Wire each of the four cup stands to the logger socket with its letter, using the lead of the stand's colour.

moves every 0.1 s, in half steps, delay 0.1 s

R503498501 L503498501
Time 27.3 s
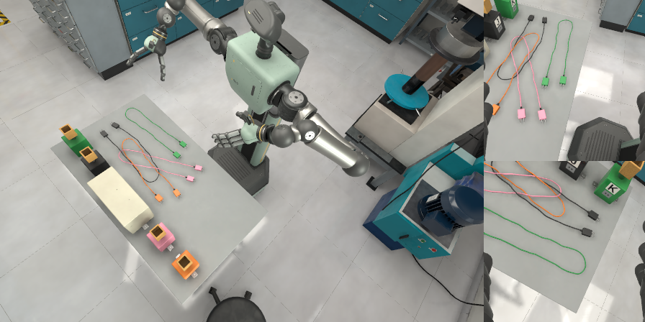C562 R423718469464573442407467516126t500425645i523574647m500574647r477574647e446695576 L516699388428553544551498586126t500576645i523426647m500426647r477426647e638697357

Li500498499r500498499
Li500490495r500490495
Li500486493r500486493
Li500480489r500480489
Li500485491r500485491
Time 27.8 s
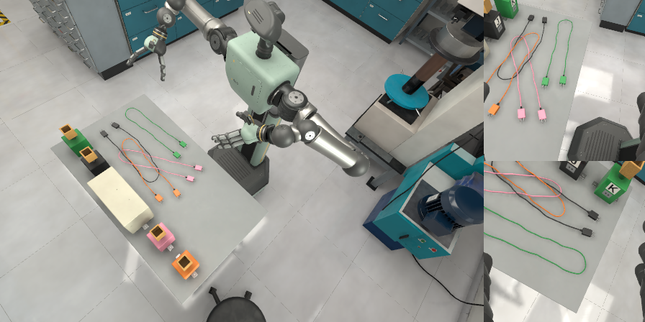C562 R423718469464573442407467516126t500425645i523574647m500574647r477574647e446695576 L516699388428554544551498586126t500576645i523416642m500426647r477416642e638697357

Li500487491r500487491
Li500491492r500491492
hold
hold
Ri500503499r500503499
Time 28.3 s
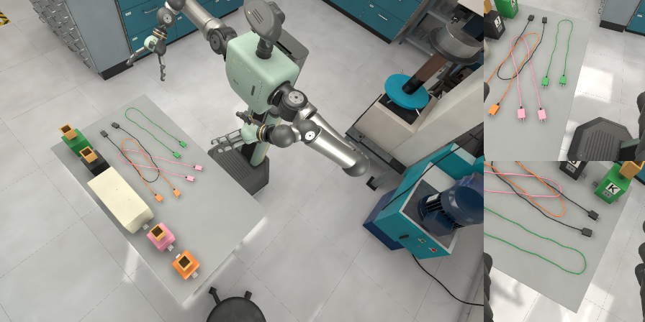C562 R423718469464573442407467516126t500425645i523574647m500574647r477574647e446695576 L516699388428553544551498586126t500576645i523398629m500426647r477398629e638697357

Ri500511495r500511495 Li500499500r500499500
Ri500517491r500517491 Li500500501r500500501
Ri500521487r500521487 Li500500501r500500501
Ri500517489r500517489
Ri500512492r500512492
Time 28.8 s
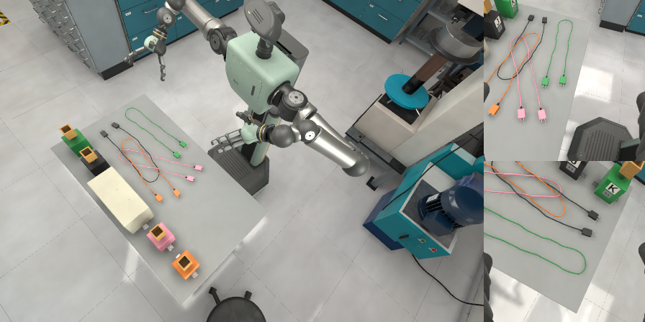C562 R423718469464573442407467516126t500425645i523592637m500574647r477592637e446695576 L516699388428553544552498586126t500576645i523397629m500426647r477397629e638697357

Ri500508494r500508494 Li500499499r500499499
hold
hold
L501500502508494494500t500496500m500504500
L501500502522482486500t500493500m500508500
L503498501542468476500t500490500m500510500
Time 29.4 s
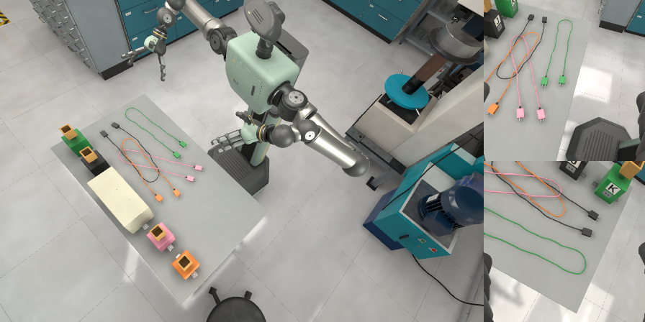C562 R423718469464573442407467516126t500424645i523602629m500574647r477602629e446695576 L516699388428554544550495587126t500575645i523399630m500427647r477399630e638697357

L503498503559458464500t500489500m500510500
L503498503567452458500t500491500m500510500
L501500502567450458500t500492500m500511500
L501500502569448457500t500494500m500511500
L503498501570448459500t500494499m500511500
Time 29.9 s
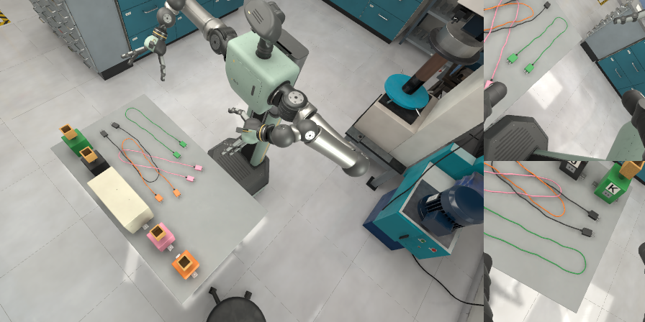C562 R423718469464573442407467516126t500424645i523603629m500574647r477603629e446695576 L516699388428554544498434575097t500560646i523399630m500445647r477399630e638697357

L503498501570448459500t500494499m500511500
L503498501569450457500t500493499m500511500
L501500502569450457500t500492500m500512500
R501500502 L501500502569450457500t500491500m500512500
L503498501569450457500t500491500m500512500
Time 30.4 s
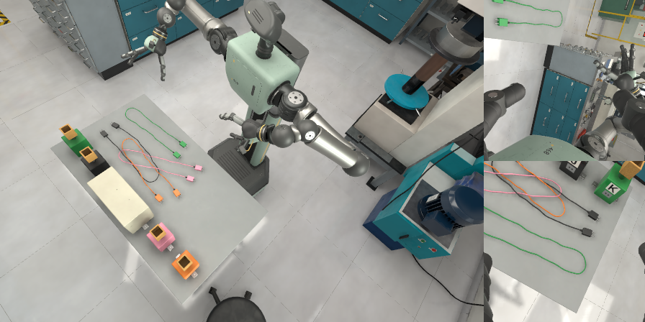C562 R423718469464573442407467516126t500424645i523603629m500574647r477603629e446695576 L516699388428553544447416515075t500552645i523399630m500459647r477399630e638697357

L503498501569448457500t500491500m500505500
L502500504567450458500t500491500m500505500
L502500504569450457500t500491500m500503500
L503498501569448457500t500490500
L502498499569448457500
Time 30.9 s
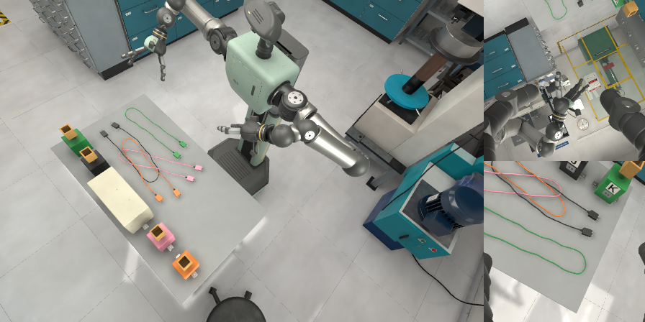C562 R423718469464573442407467516126t500424645i523603629m500574647r477603629e446695576 L516699388428554544433466434051t500539645i523399630m500471647r477399630e638697357

L503498501560456463500t500490498i500501500m500517495r500501500
L503498501545468474500t500499500i500499499m500501500r500499499
L503498501528480484500t500497500i500498498r500498498
Lt500498501
L501500502502498499500
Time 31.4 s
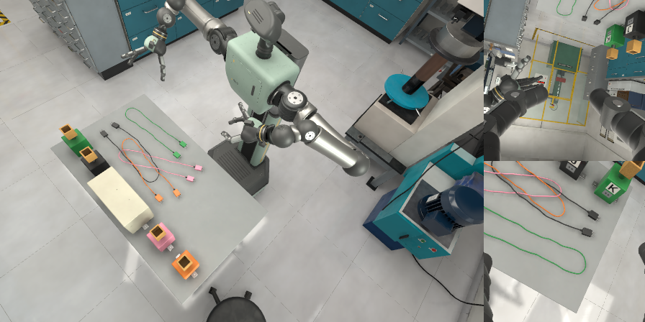C562 R423718469464573442407467516126t500424645i523603629m500574647r477603629e446695576 L516699388428553544456515411040t500532645i523400632m500474646r477400632e638697357

Li500496496r500496496
Lt500499500
B503498494
Li500497498r500497498 B509494480
B517489462
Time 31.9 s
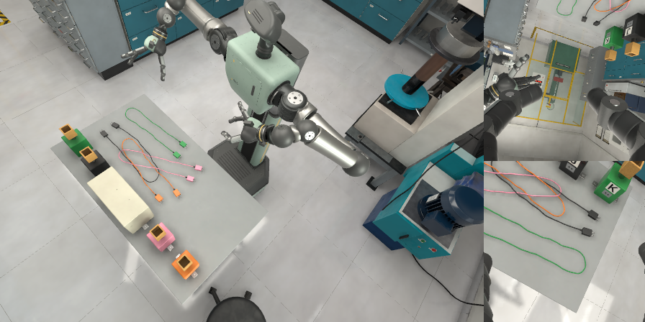C562 R423718470463573442407467517126t500424645i523603629m500574647r477603629e446695577 L515699388428553545456515411039t500530645i523400631m500473647r477400631e637697357

B523485449
B526483443
B525483446
B520486457
B513491471
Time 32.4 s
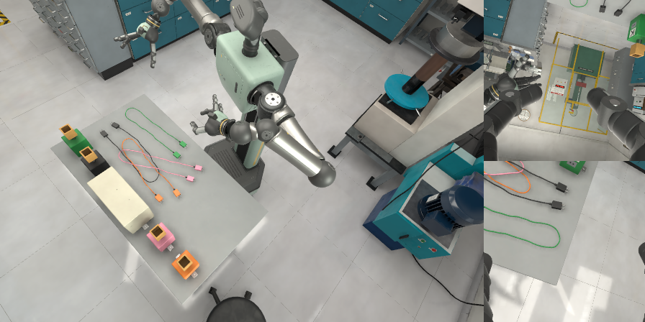C562 R406719495453573451412467535126t500424645i523603629m500574647r477603629e452695598 L480700397439554558439515422039t500530645i523398629m500472647r477398629e592697342

hold
hold
hold
hold
hold
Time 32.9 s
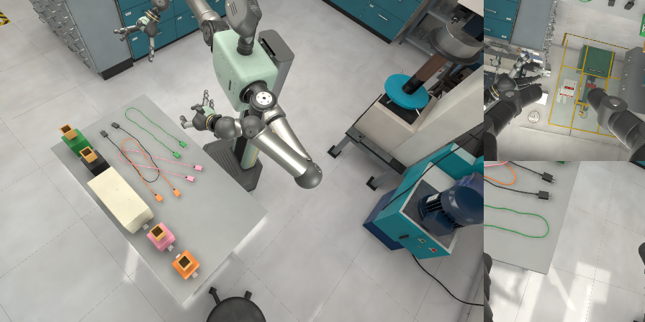C562 R407718500451573452414467538126t500424645i523603629m500574647r477603629e453695599 L478699399440553560437515424039t500530645i523397629m500472647r477397629e588697341

hold
hold
hold
hold
hold
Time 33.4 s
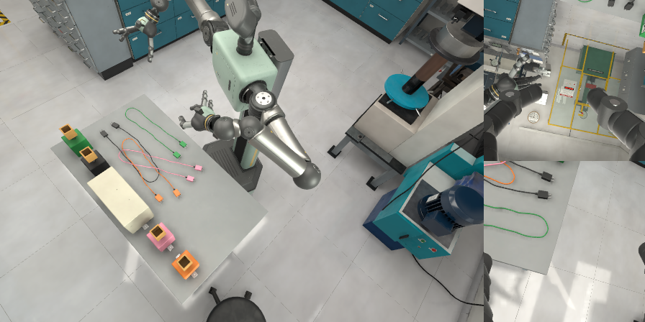C562 R406718500451573452414467538126t500424645i523603629m500574647r477603629e453695599 L476699399441553560437515424039t500530645i523397629m500472647r477397629e588697341

hold
L496498500502498499500
L489496500506496498500
L482494499509494496500
L472492497514492496500
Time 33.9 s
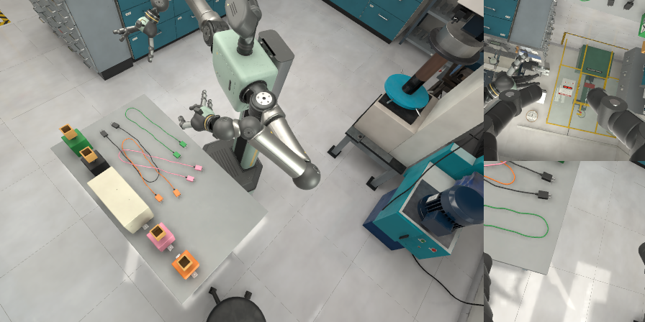C562 R406718500451573452414467538126t500424645i523603629m500574647r477603629e453695599 L475699399440553560438517423039t500530645i523397629m500472647r477397629e587697341

L459490496517488495500
L447488494523484492500
L439490494527482491500
L430492493532480488500
L423494492537478484500
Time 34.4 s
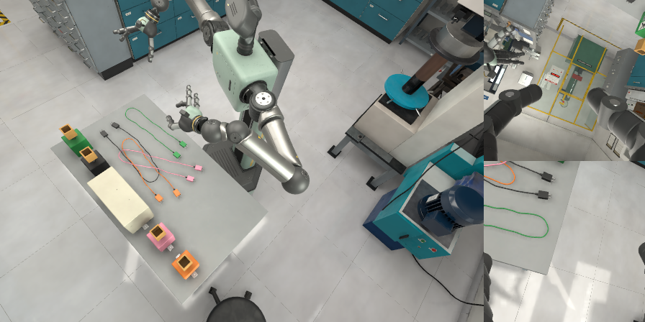C562 R406718500451573452414467538126t500424645i523603629m500574647r477603629e453695599 L460696397435544562451538422039t500530645i523397629m500472647r477397629e572700335

L414498493540476481500e418530485
L404504495543472479500e413536490
L398514496549470477500e411546495
L393522500552470473500
L390532503555470470500
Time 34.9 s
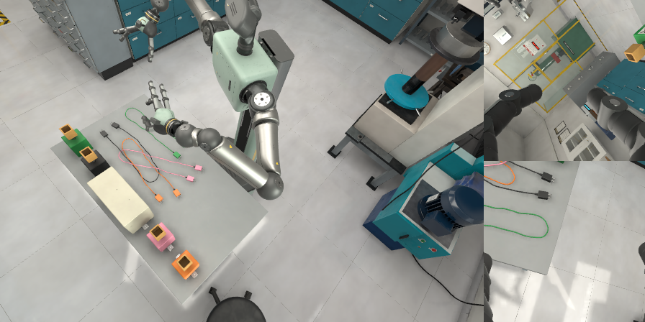C562 R406718500451573452414467538126t500424645i523603629m500574647r477603629e453695599 L437697396429534562477572434039t500530645i523397629m500472647r477397629e553708333

L390542508557468467500e409558517
L391556514559468464500e407566527
L395568519558468462500e413568535
L398578526559466460500e416566543
L406588534559466460500e420568552
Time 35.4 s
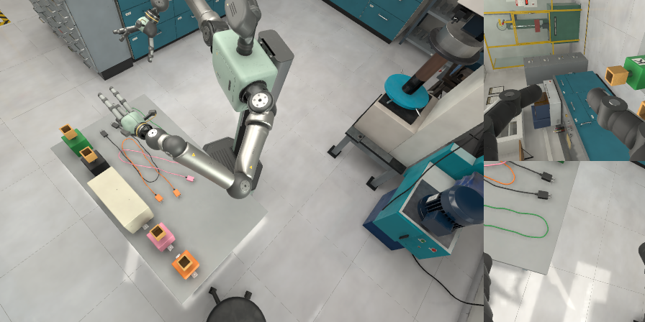C562 R406718500451573452414467538126t500424645i523603629m500574647r477603629e453695599 L403713399421527555524596488039t500530645i523397629m500472647r477397629e523727341

L414596543556466458500e426572560
L425600549554468457500e430566565
L436604558553470456500e437562571
L447604564549470457500e445558574
L458602568544470460500e454554574
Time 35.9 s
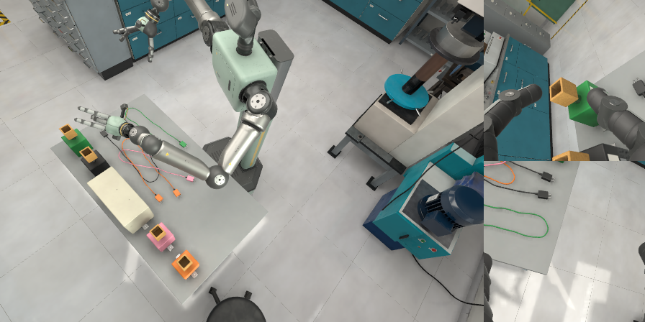C562 R406718500451573452414467538126t500424645i523603629m500574647r477603629e453695599 L382737411418533547553574541039t500530645i523397629m500472647r477397629e508742355

L467598571540472461500e460548574
L477588569536474463500e465542571
L487580566531476465500
L495572563526480469500
L498558557522482475500
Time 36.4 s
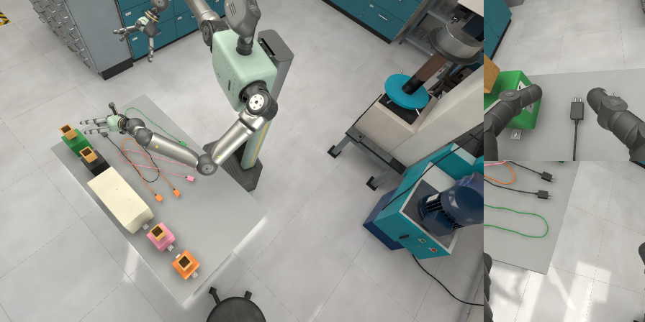C562 R406718501451573452414467538126t500424645i523603629m500574647r477603629e453695599 L373764430422547541558530576039t500530645i523397629m500472647r477397629e497754375

L502548549519484479500
L504538540514488481500
L504528531510492487500
L504516520506494493500
L504508509503498497500
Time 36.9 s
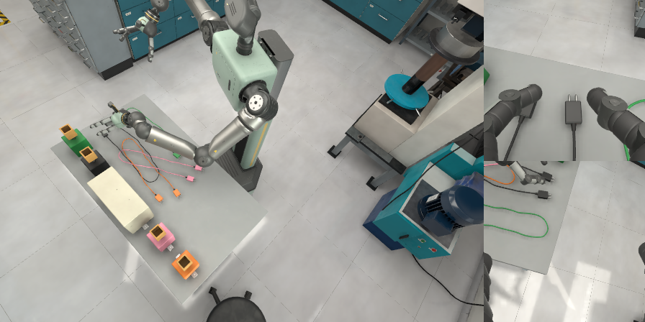C562 R406718501451573452414467538126t500424645i523603629m500574647r477603629e453695599 L373777443427555540551506586039t500530645i523397629m500472647r477397629e494760386

hold
L502498499500500500500
hold
hold
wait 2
L506496498
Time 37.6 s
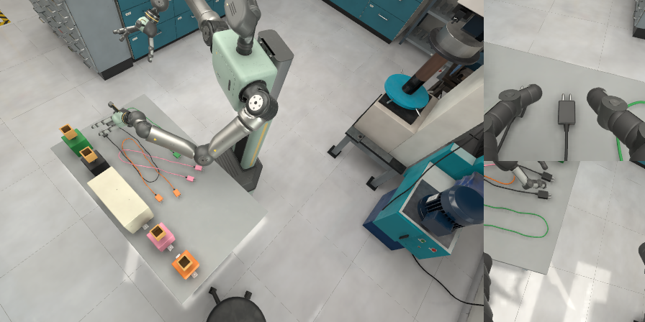C562 R406718501451573452414467538126t500424645i523603629m500574647r477603629e453695599 L373778444427556540550504586039t500530645i523397629m500472647r477397629e494760387

L506494498
hold
hold
hold
L502530504
L499560507
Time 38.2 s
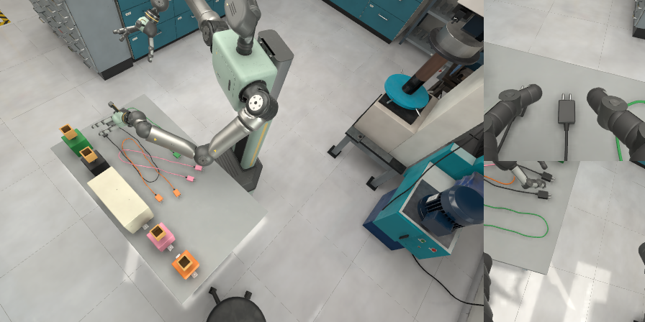C562 R406718501451573452414467538126t500424645i523603629m500574647r477603629e453695599 L373778444427556540550504586039t500530645i523397629m500472647r477397629e494760387

L499572509501498502500
L498566505500494500500
L502552504497494493500e495502513
L503532501493496488500
L502514499494498492500
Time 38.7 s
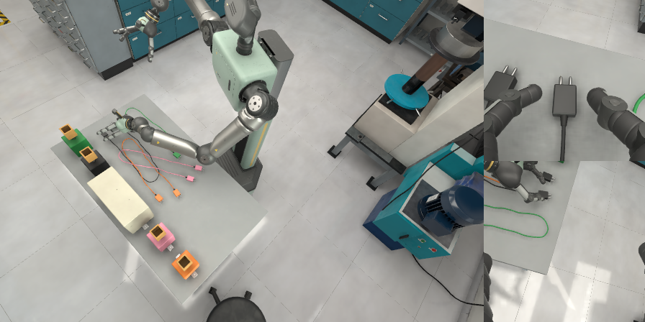C562 R406718501451573452414467538126t500424645i523603629m500574647r477603629e453695599 L372796446428559536548504588039t500530645i523397629m500472647r477397629e495763391

L503504501498500496500
hold
hold
L504508498t500499500m500501500
L504520498500502500500
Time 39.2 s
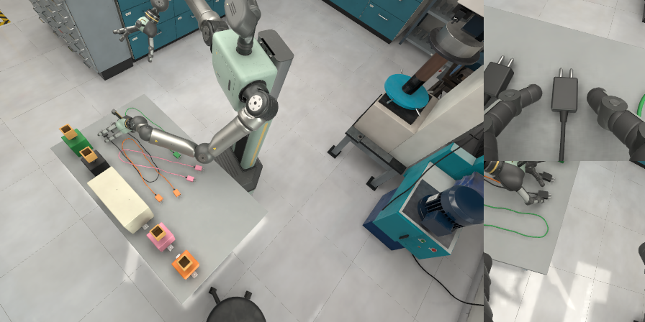C562 R406718501451573452414467538126t500424645i523603629m500574647r477603629e453695599 L372797446430562535547504588039t500530645i523397629m500472647r477397629e495763392

L504520498
L502510499
L504508498
hold
hold
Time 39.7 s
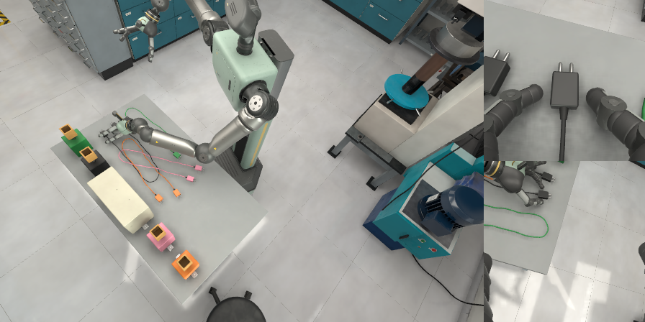C562 R406718501451573452414467538126t500424645i523603629m500574647r477603629e453695599 L372800446430561536548504587038t500529645i523397629m500473647r477397629e495764392

L503504497t500496500m500504500
L503500497t500493500m500508500
Lt500490500m500510500
Lt500496500m500502500
Lt500489496i500503502m500516494r500503503
Lt500476490i500506505m500534482r500506505
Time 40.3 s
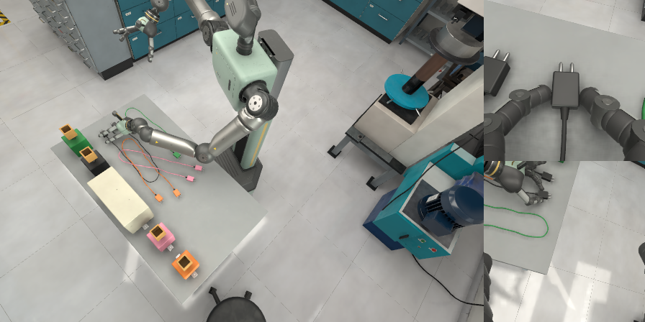C562 R406718501451573452414467538126t500424645i523603629m500574647r477603629e453695599 L372800446430562536548504587024t500522645i523398629m500481647r477397629e495764392

Lt500465481i500506505m500548466r500506505
L502498499t500464479i500506505m500549463r500506505
L503498501i500506505r500506505
Li500507505r500506505
L504486498503496501500i500507504r500506505
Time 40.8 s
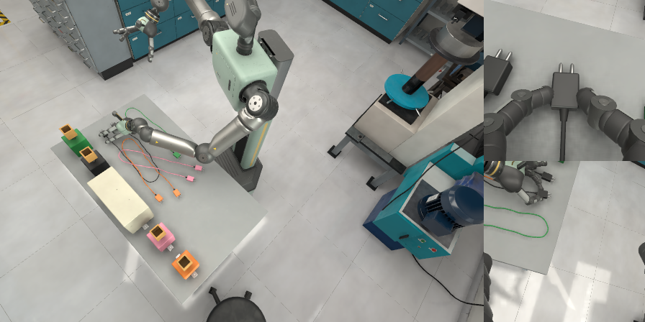C562 R406718501451573452414467538126t500424645i523603629m500574647r477603629e453695599 L372800445430562535548505588017t500519644i523406636m500484645r477400631e495764392

L505468496503490501500i500507504r500506505
L506458489502482504500i500507504r500506505
L509460481503472507500t500471485i500507504m500543472r500507505
L514468472503466507500t500476489i500507504m500537479r500507505e526518489
L517476464501466508500t500481493i500507503m500529486r500507504e524512485
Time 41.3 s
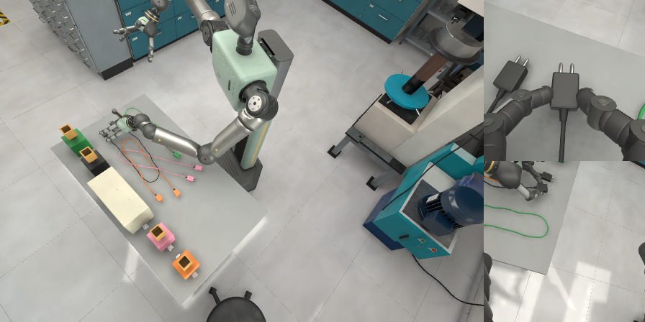C562 R406718501451573452414467538126t500424645i523603629m500574647r477603629e453695599 L373792442423559524532504595018t500519644i523417642m500483645r477409639e500767391

L516482461501466508500t500483494i500507503m500527488e523510488
L518490460501464506500t500482493m500529486r500502501e517508488
L518494462500464504500i500502501m500528486r500503502e510502487
L518496460500464504500t500477490m500533482r500504502
L518496460499464503500t500483493m500526488r500503502
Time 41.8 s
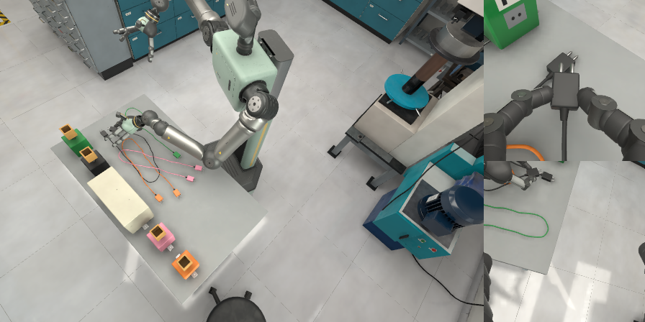C562 R406718501451573452414467538126t500424645i523603629m500574647r477603629e453695599 L377789432416555500503504600019t500520644i523424646m500483646r477414642e504769388

L518498460498464501500r500501500
L517498458500464500500t500481492i500499500m500528486r500501500
L517500458500464500500t500482493m500527487r500500499
L515500459501464497500t500483493m500526488r500502501
L513500460501464497500t500479491m500531484r500503501
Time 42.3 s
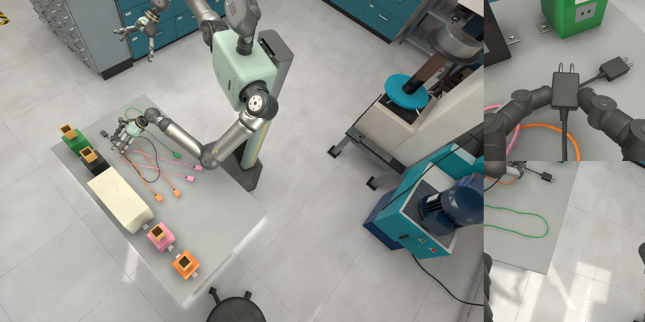C562 R406718501451573452414467538126t500424645i523603629m500574647r477603629e453695599 L381789420421554472469504595019t500520644i523423646m500483646r477418644e500764385

L510500458502464495500t500480491i500501500m500530485r500505502
L508500457502466495500t500479491m500531484r500503501
L509500459504466494500t500481492m500528486r500502501
L505500456504464494500t500483493i500499500m500526488
L499500461504470494500
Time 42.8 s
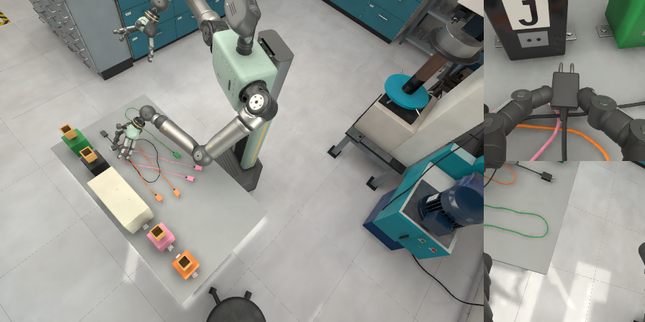C562 R406718501451573452414467538126t500424645i523603629m500574647r477603629e453695599 L384790408436558449440504580019t500520644i523424646m500483646r477422645e492758386

L490500467505478496500
L492500477503486497500
hold
hold
L503498497
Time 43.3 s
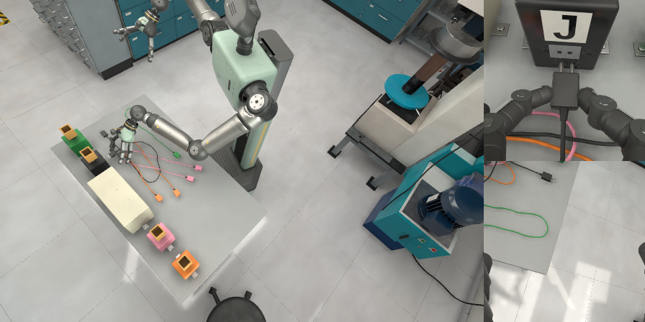C562 R406718501451573452414467538126t500424645i523603629m500574647r477603629e453695599 L382791401449562441427505568019t500520644i523423646m500483646r477423646e488756391

L498502490
L496506485
L494504487
L496500491
L496498491
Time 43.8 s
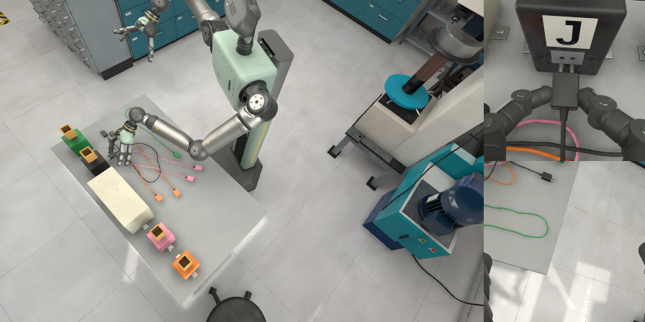C562 R406718501451573452414467538126t500424645i523603629m500574647r477603629e453695599 L381792399449562440427505568019t500520644i523423646m500483646r477423646e488756392

L493498490
L493498490
L493498490
L493498488t500481492i500500499m500528486r500499500
L493498488t500478490m500533482
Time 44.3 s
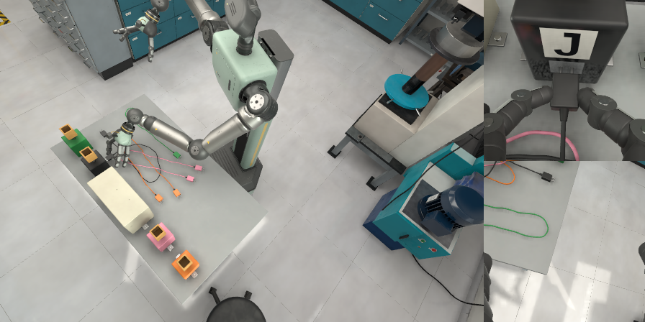C562 R406718501451573452414467538126t500424645i523603629m500574647r477603629e453695599 L379792396449562441427505568019t500520644i523423646m500483646r477423646e488757393

L493498488t500474488m500538478
L491500484t500471485m500542473
L488500481t500468482m500546468r500500499e497496499
L486500478t500466480m500549463
L485498476
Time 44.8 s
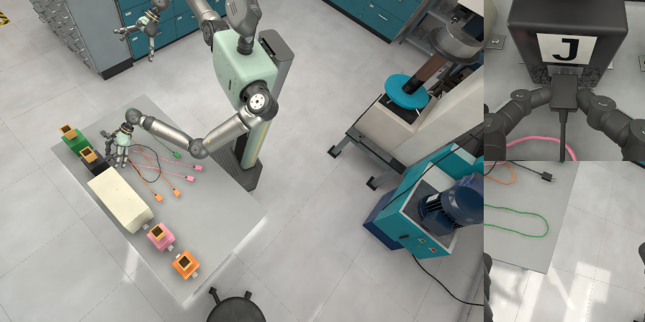C562 R406718501451573452414467538126t500424645i523603629m500574647r477603629e453695600 L378792396449562441427505568017t500518643i523423645m500483645r477423645e488756393

L483498477
hold
hold
L498496490
L509496501
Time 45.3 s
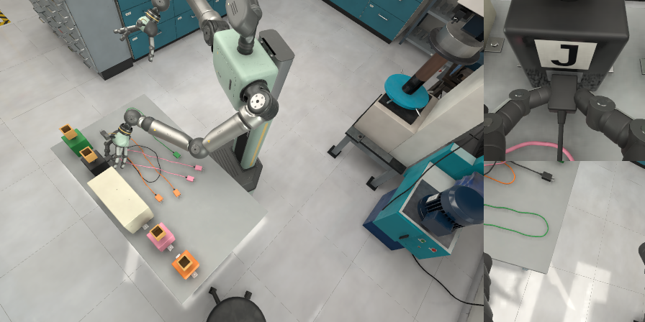C562 R406718501451573452414467538126t500424645i523603629m500574647r477603629e453694600 L377792395449563441427505568017t500517643i523423645m500482645r477422645e487756394

L509496501
L507496501
Lt500470484m500546469r500501501
Lt500467481m500550463
R504498500500502500500t500502500m500499500 Lt500474487m500541476
